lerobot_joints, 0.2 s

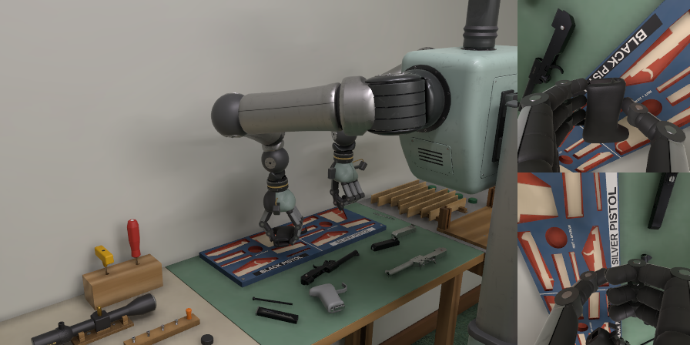R joints 93 21 -115 96 -66 0 -15, 507 -99 125, 0 0 -100, -100 0 0, 0, tips 0 0 145, 23 11 108, 0 11 108, -23 11 108. L joints 82 31 -106 92 -68 -2 12, 504 141 90, -7 -7 -99, 75 66 -10, 43, tips 0 31 144, 23 -29 147, 0 -30 146, -23 -30 147. Torso joints 887. Base. Camera -533 1020 739, 75 -58 -32, -61 -79 0
{"right_j1.pos": 92.7, "right_j2.pos": 21.4, "right_j3.pos": -115.3, "right_j4.pos": 96.4, "right_j5.pos": -65.7, "right_j6.pos": -0.2, "right_j7.pos": -15.3, "right_grip.pos": 0, "right_thumb_x.pos": 0.0, "right_thumb_y.pos": -0.4, "right_thumb_z.pos": 144.6, "right_index_x.pos": 23.0, "right_index_y.pos": 11.2, "right_index_z.pos": 108.4, "right_middle_x.pos": 0.0, "right_middle_y.pos": 11.4, "right_middle_z.pos": 108.2, "right_ring_x.pos": -23.0, "right_ring_y.pos": 11.4, "right_ring_z.pos": 107.8, "left_j1.pos": 81.9, "left_j2.pos": 30.7, "left_j3.pos": -105.7, "left_j4.pos": 92.0, "left_j5.pos": -68.5, "left_j6.pos": -2.2, "left_j7.pos": 12.0, "left_grip.pos": 34, "left_thumb_x.pos": 0.0, "left_thumb_y.pos": 30.6, "left_thumb_z.pos": 144.4, "left_index_x.pos": 23.0, "left_index_y.pos": -28.8, "left_index_z.pos": 146.5, "left_middle_x.pos": 0.0, "left_middle_y.pos": -29.6, "left_middle_z.pos": 146.3, "left_ring_x.pos": -23.0, "left_ring_y.pos": -30.4, "left_ring_z.pos": 146.6, "t1.pos": 886.9, "forward.pos": 0.0, "left.pos": 0.0, "turn_left.pos": 0.0}

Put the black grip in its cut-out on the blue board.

{"right_j1.pos": 92.7, "right_j2.pos": 21.4, "right_j3.pos": -115.3, "right_j4.pos": 96.4, "right_j5.pos": -65.8, "right_j6.pos": -0.2, "right_j7.pos": -15.3, "right_grip.pos": 0, "right_thumb_x.pos": 0.0, "right_thumb_y.pos": -1.0, "right_thumb_z.pos": 144.6, "right_index_x.pos": 23.0, "right_index_y.pos": 11.6, "right_index_z.pos": 108.5, "right_middle_x.pos": 0.0, "right_middle_y.pos": 11.7, "right_middle_z.pos": 108.4, "right_ring_x.pos": -23.0, "right_ring_y.pos": 11.5, "right_ring_z.pos": 107.7, "left_j1.pos": 79.7, "left_j2.pos": 21.3, "left_j3.pos": -102.8, "left_j4.pos": 75.1, "left_j5.pos": -70.1, "left_j6.pos": -2.6, "left_j7.pos": 27.1, "left_grip.pos": 22, "left_thumb_x.pos": 0.0, "left_thumb_y.pos": 2.9, "left_thumb_z.pos": 134.6, "left_index_x.pos": 23.0, "left_index_y.pos": -13.5, "left_index_z.pos": 143.0, "left_middle_x.pos": 0.0, "left_middle_y.pos": -13.2, "left_middle_z.pos": 142.3, "left_ring_x.pos": -23.0, "left_ring_y.pos": -11.8, "left_ring_z.pos": 141.7, "t1.pos": 887.0, "forward.pos": 0.0, "left.pos": -0.1, "turn_left.pos": 0.0}
